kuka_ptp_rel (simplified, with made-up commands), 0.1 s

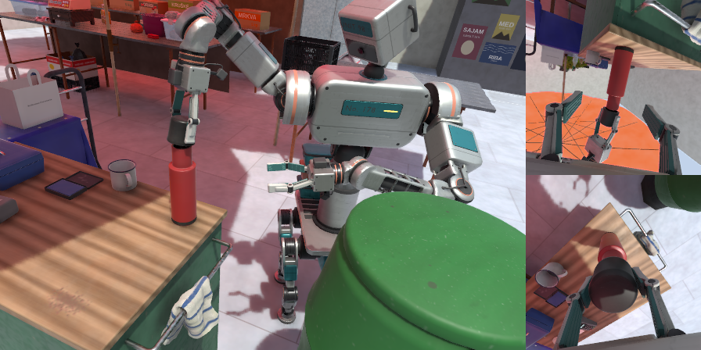R joints 19 132 -10 100 -85 96 -155, 430 -611 1131, 14 -13 -98, 78 62 3, 71. L joints 68 -4 -77 93 -121 26 -12, 420 -356 1001, -2 -99 -14, 100 -2 1, 112. Torso joints 222. Camera 1295 -451 1510, -86 7 -50, 3 100 9

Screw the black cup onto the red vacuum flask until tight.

R: GRIP(61.2)
